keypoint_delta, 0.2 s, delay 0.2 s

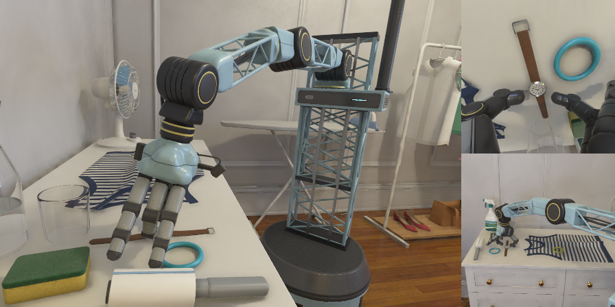R -131 260 466, -20 98 -5, 2 -5 -100, 46, tips 0 -36 158, 30 125 157, 0 34 160, -30 125 157. Camera 1084, 1 23 97, 100 -6 0

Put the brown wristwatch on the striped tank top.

R500502500498499496498500505t500500500i500500500m500499500r500500500
